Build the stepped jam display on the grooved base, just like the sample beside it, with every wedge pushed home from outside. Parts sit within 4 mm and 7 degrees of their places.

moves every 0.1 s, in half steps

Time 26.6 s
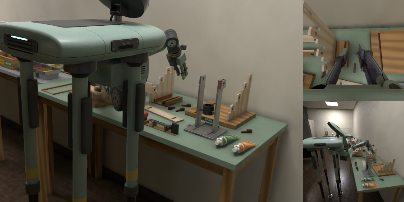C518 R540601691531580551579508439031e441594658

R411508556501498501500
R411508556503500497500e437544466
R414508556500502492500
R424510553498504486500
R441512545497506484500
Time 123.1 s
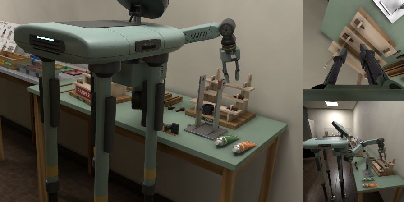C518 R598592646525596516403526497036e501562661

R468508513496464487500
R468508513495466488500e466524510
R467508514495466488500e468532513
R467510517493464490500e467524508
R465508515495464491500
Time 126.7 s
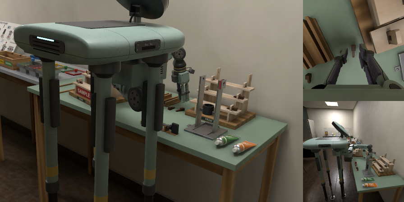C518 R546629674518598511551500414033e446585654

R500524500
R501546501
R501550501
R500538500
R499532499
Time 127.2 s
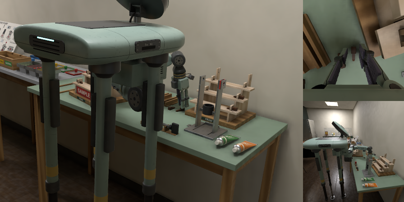C518 R546637674518598510551500414033e446589654

R500530500
R500518500
hold
hold
R500500500500500500467
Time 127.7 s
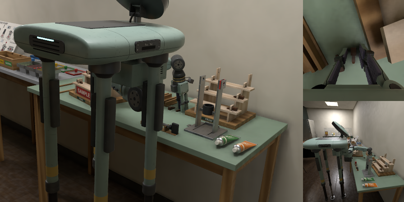C518 R546642674518598511551500414033e445591654

hold
hold
hold
hold
hold
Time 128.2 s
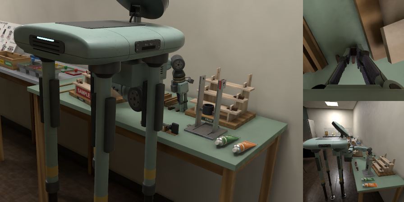C518 R546642674518598511551500414016e445591654

hold
hold
R500496500
R500482500
R500466500
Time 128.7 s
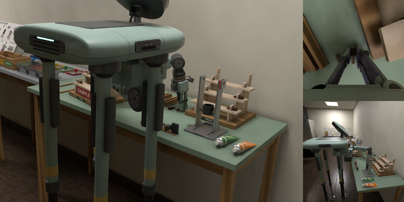C518 R546640674518598511551500414015e446590654

R500460500
R500462500
R500476500
hold
hold
hold
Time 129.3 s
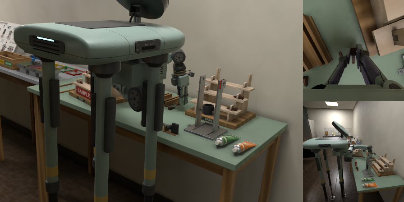C518 R546633674518598511551500414015e446587654

R500468497506510500500
R500438492511522501500
R506420486517528501500
R516424482518530502500
R532426479517534501500
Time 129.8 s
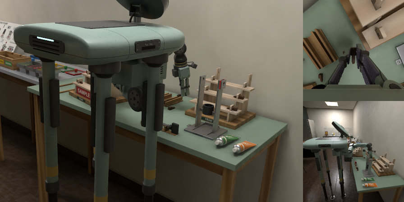C518 R547618671520596518534510407015e447580653

R546430474514536501500
R561434472511536501500
R574438471510536502500
R586446470507534502500
R593452469506534500500
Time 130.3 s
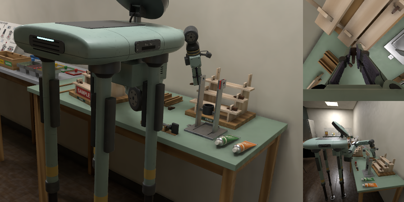C518 R564602664525595520503520402015e462570658

R599458469501534499500
R599464469499532501500
R603472471497530503500
R603478474496528501500
R605482472494528503500e610498508
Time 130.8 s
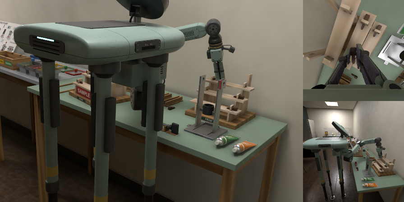C518 R590593656527596511474518405015e489564662

R604486475494526503500
R606492477493526504500
R604498478491526505500
R604508481491526508500
R601520483490526509500
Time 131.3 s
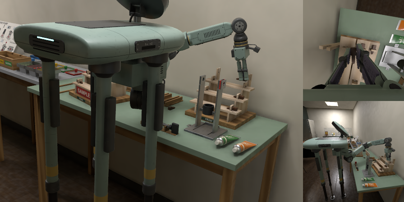C518 R618591650522597496450508414015e521565659

R577536492488524508500
R550546501490522507500
R522534507494512503500
R506514503
hold
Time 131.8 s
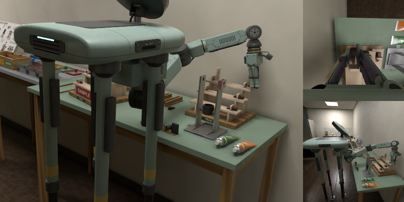C518 R630599649516598486438499422015e536570655

hold
hold
R494506505500502500500
R490510509
R485508513
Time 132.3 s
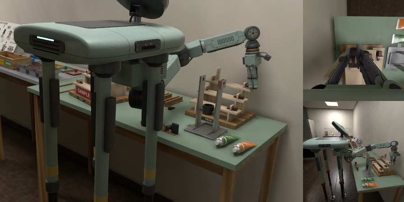C518 R629600650516598487437500422015e534571656

R484504512500500500510
R490502507
hold
hold
R500498500501500501500
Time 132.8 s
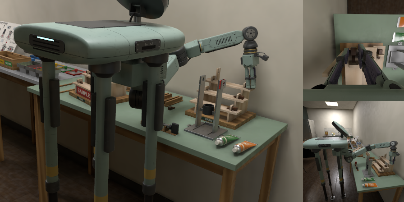C518 R627600651516598487437500422026e532571657

R497482500503500503500
R494468497505500509500
R490470495509500513500
R487484495513500518500
R486494497516500518500
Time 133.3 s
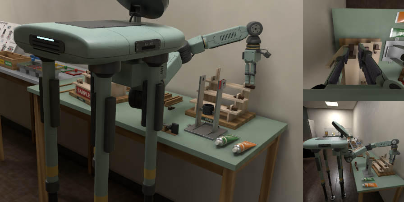C518 R625595651506600494437499422025e536566653

R487496495513494518509
R492496497508456512500
R499498499503416506518
R499500501500396500500
R500500500500394500514
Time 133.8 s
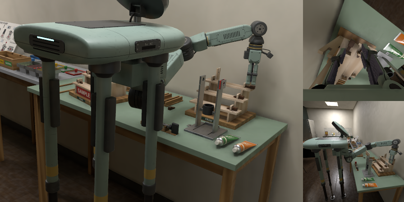C518 R623594650500600500492499400045e538562650

R500500500500392500500
R500500500500392500515
R500500500500392500500
R500500500500398500500
R500498500500436500500
